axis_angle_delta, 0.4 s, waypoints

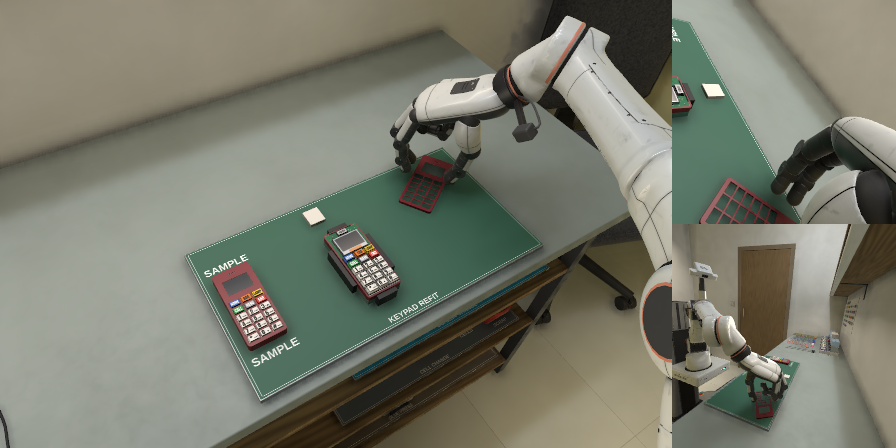R 734 -233 49, 3 1 -100, 83 56 3, 55, tips 21 28 177, 34 104 178, 9 105 178, -14 57 94, -30 56 84. Base. Camera 262 267 688, 53 -35 -77, -50 -86 5

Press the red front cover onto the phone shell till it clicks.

position: 0.0 0.0 -1.4; rotation: 0.41 0.90 0.11 0.2; gripper: 5.5; thumb: 0.0 0.0 0.0; index: 0.0 0.0 0.0; middle: 0.0 0.1 0.0; ring: 0.0 0.0 0.0; little: 0.0 0.0 0.0
